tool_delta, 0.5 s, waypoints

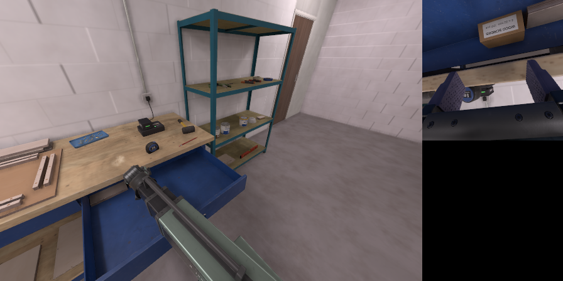R -390 554 550, -37 66 66, -87 0 -49, 94. Base. Camera 1446, 0 52 85, 100 0 0

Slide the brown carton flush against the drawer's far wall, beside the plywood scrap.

R457500463500501500500 B500500500
